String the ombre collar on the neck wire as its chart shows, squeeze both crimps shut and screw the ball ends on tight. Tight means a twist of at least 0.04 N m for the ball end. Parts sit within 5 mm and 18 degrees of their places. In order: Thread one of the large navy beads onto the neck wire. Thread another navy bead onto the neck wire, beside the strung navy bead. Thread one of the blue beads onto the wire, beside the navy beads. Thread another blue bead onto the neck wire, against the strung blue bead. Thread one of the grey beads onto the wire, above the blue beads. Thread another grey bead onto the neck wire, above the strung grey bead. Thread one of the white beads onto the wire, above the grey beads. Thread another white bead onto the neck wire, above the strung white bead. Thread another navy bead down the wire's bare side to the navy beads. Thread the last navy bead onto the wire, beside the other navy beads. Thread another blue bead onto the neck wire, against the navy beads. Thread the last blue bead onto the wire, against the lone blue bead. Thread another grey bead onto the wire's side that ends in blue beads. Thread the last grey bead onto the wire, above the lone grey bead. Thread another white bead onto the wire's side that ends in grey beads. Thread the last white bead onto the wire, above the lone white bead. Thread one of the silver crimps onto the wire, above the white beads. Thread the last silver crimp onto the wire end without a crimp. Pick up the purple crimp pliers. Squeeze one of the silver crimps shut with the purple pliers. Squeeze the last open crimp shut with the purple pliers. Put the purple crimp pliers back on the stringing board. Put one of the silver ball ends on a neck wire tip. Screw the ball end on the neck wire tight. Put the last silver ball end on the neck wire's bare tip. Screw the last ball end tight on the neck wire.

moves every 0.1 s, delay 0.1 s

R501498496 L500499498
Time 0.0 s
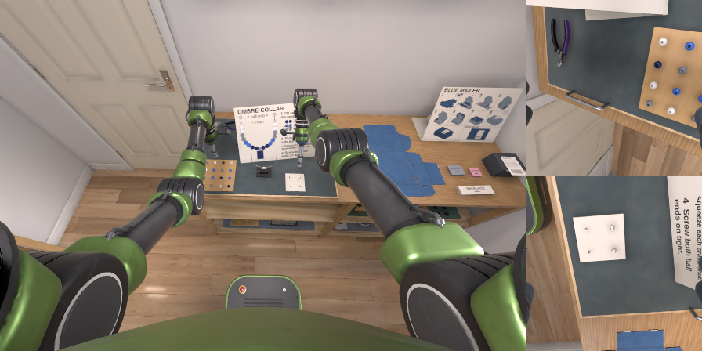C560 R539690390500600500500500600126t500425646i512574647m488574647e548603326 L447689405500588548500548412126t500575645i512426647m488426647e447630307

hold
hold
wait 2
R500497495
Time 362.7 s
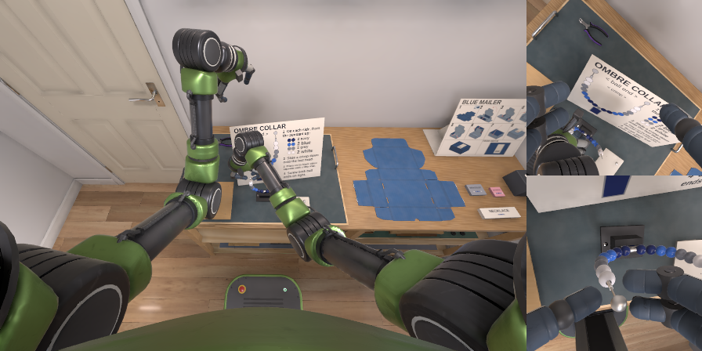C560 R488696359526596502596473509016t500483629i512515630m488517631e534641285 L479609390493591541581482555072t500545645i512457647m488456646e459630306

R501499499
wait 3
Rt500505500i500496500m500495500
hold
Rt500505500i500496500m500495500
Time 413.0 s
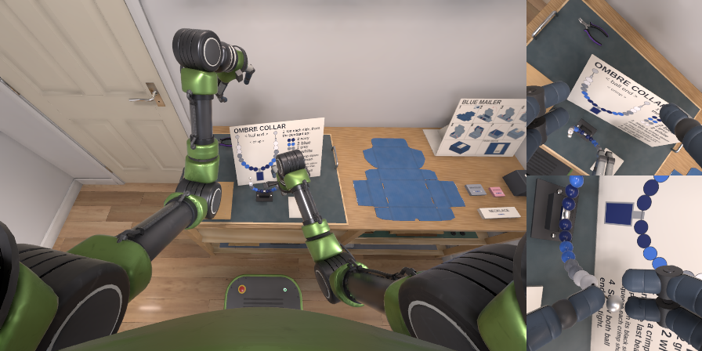C560 R516695359474581552464442573013t500485629i512514631m488514631e551653261 L478609390493591541581482555072t500545645i512457647m488456646e459630306

R503500496500434500500
R503500497500434500500
R503500498500435500500
R503499498500435500500
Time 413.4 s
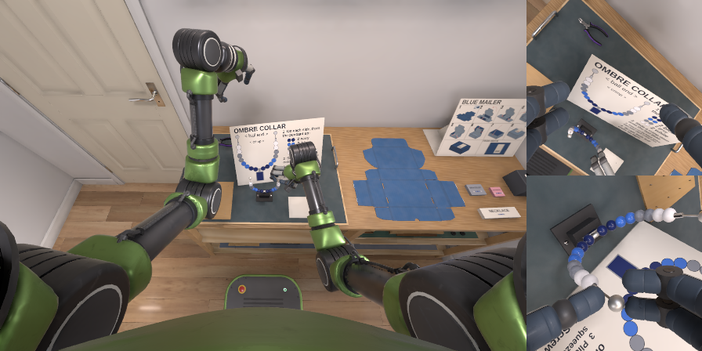C560 R516695357444581516422442522013t500485629i512514631m488514631e552651267 L478609390493591541581482555072t500545645i512457647m488456646e459630306

R503499499500434500500
R503498499501434500500
R503498500501434500500
R503499501501435499500
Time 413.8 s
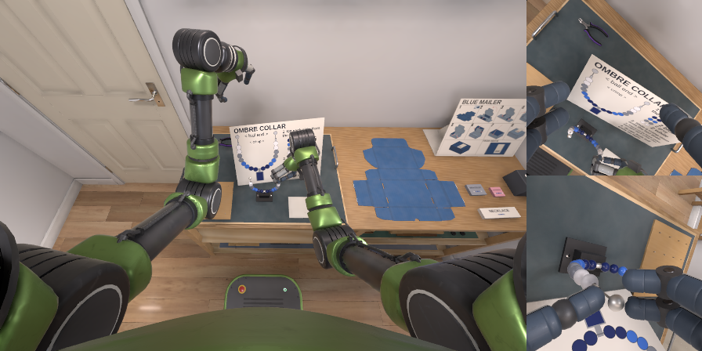C560 R517695356450581469431441458013t500485629i512514631m488514631e550647279 L478609390493591541581482555072t500545645i512457647m488456646e459630306

R502499501501436499500
R501499501501439500500t500504500i500496500m500496500
R501499502501447500500t500505500i500495500m500495500
R501500502500458500500t500505500i500495500m500495500
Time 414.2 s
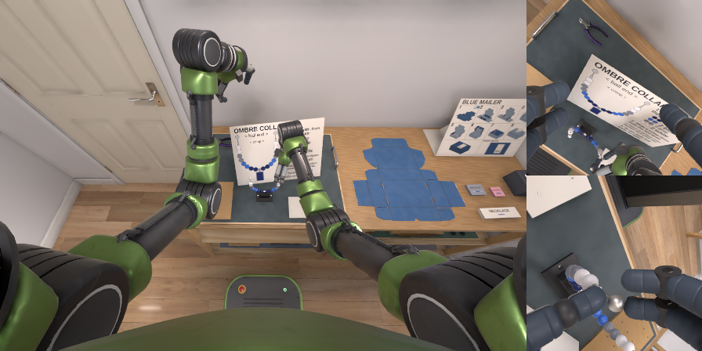C560 R519695356487581443481442421009t500487629i512512631m488513631e546642289 L479609390493591541581482555072t500545645i512457647m488456646e459630306

R501500501500474500500t500499500i500495500m500499500
Rt500499500i500495500
Rt500501499i500500499m500499499
Rt500504498i500500499m500497498
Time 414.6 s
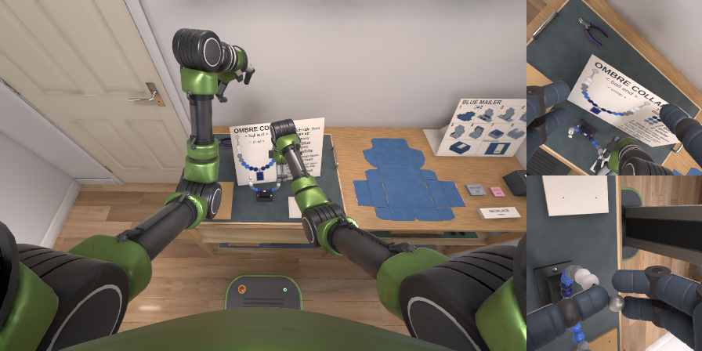C560 R519696357505581442506442419005t500487630i512507631m488511631e543640292 L479609390493591541581482555072t500545645i512457647m488456646e459630306

R500499499t500506497i500499498m500495497
R500499499501502500500m500495498
R500499498501513500500
R501499497500526500500t500503499
R501499497500540500500t500501500i500501501m500497499
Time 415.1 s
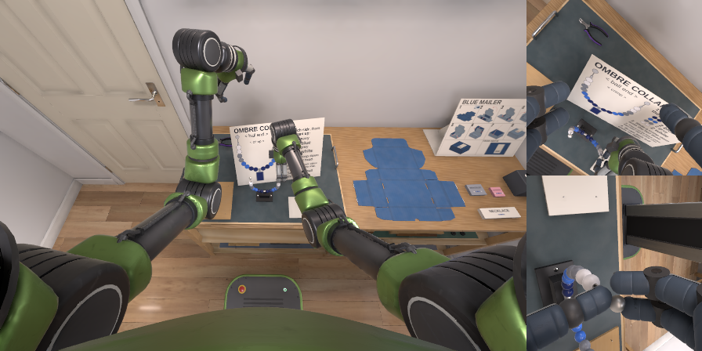C560 R519696357502582442502442418002t500490629i512506629m488511631e543640291 L479609390493591541581482555072t500545645i512457647m488456646e459630306

R501499496500551500500
R500499496500558500500
R499499496500561500500t500502499m500496498
R498499496500563500500
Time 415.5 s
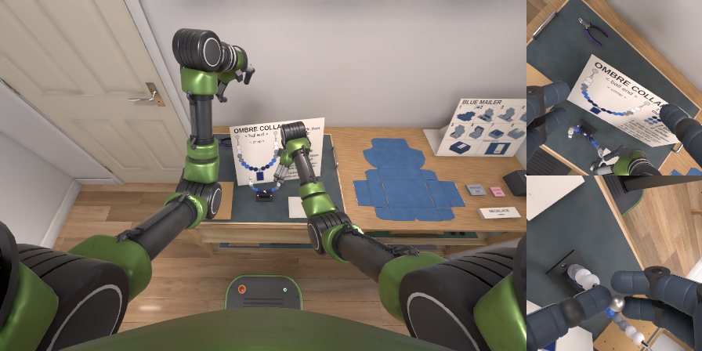C560 R518696356469582451457442431003t500489630i512507629m488511631e548643286 L479609390493591541581482555072t500545645i512457647m488456646e459630306

R497499497500563500500
R497499498500563500500
R497500498500563500500
R497500499500563500500
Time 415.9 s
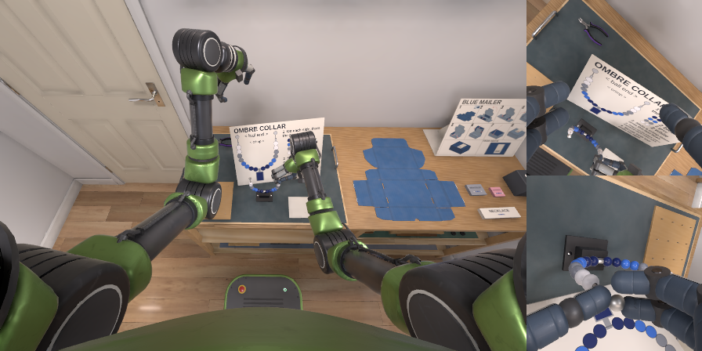C560 R517695356444582488420442482003t500489630i512507630m488511631e551649275 L478609390493591541581482555072t500545645i512457647m488456646e459630306

R497500499500563501500
R497499500500563501500
R498499500500564500500
R498499501499564500500
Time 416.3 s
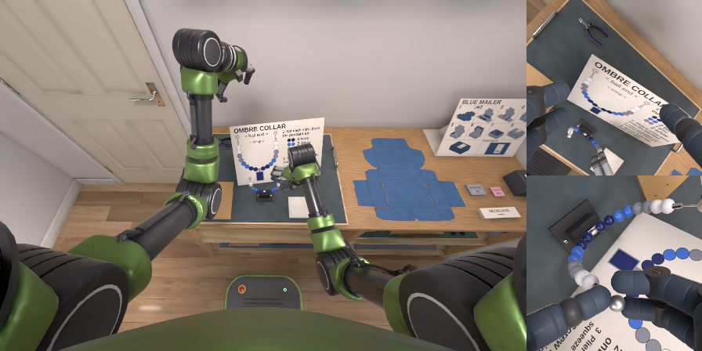C560 R516695357451581532432442544003t500489630i512507630m488511631e552652264 L478609390493591541581482555072t500545645i512457647m488456646e459630306

R498500502500563500500
R499500502500562501500t500503498i500499500
R499500502500559501500t500504497i500499499m500495497
R500499501500551501500
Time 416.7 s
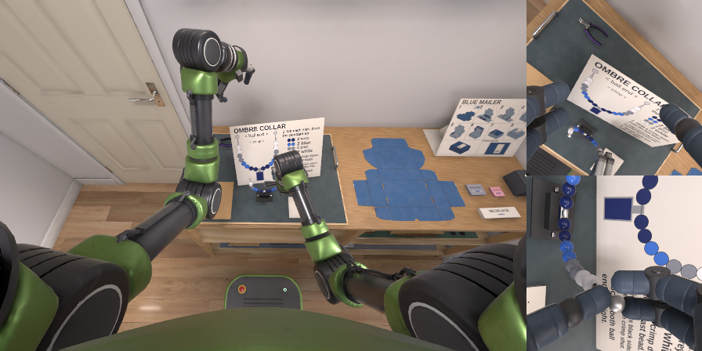C560 R516696359489581557483442580002t500489629i512507630m488511631e551652261 L479609390493591541581482555072t500545645i512457647m488456646e459630306

R500499501500541500500t500503499m500496498
R501499500500525500500t500501500m500498499
R500499499500512500500t500499501i500501501m500501500
Rt500497500i500503501m500502500
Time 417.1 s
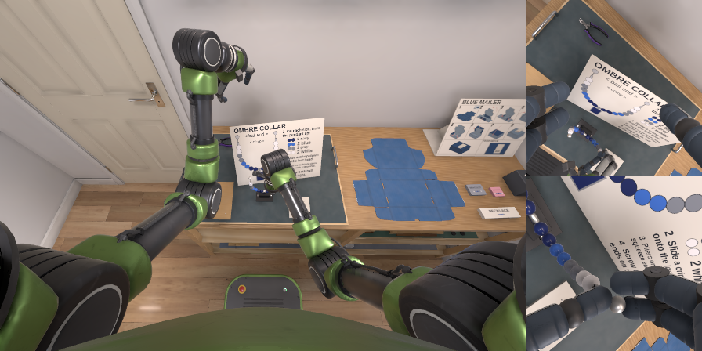C560 R517696359520581555527442577002t500490629i512506629m488512631e548651265 L479609390493591541581482555072t500545645i512457647m488456646e459630306

Rt500496500i500505501m500503500
Rt500495500i500505501m500504500
Ri500507500m500504499
Ri500505500m500501499
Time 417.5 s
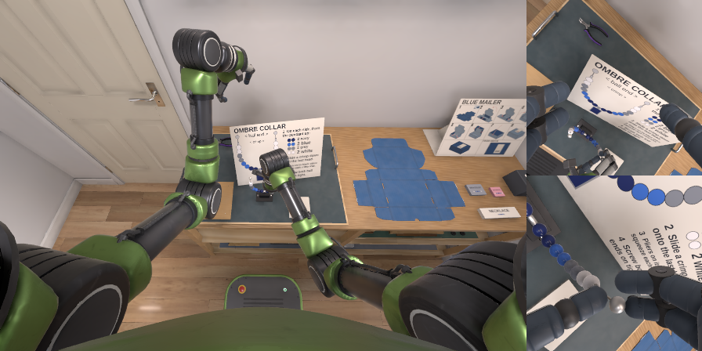C560 R517696359521581554529442576010t500486629i512510630m488515632e547651265 L479609390493591541581482555072t500545645i512457647m488456646e459630306

Rt500499500i500504500
Ri500502501
R501499499499501501500
R501499499495507502500
